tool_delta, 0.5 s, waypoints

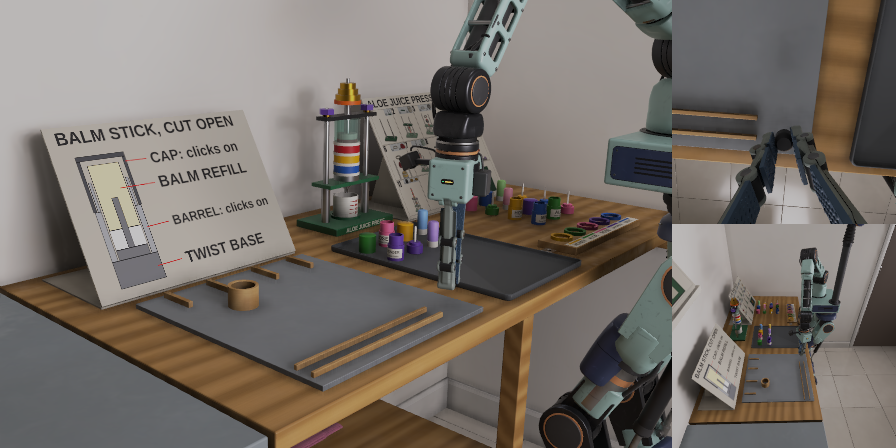R 181 376 1119, -1 100 -1, 38 1 93, 20. Base. Camera 441, 0 26 97, 100 -1 0

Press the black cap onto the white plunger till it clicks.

R500500488500500500490 B500500500
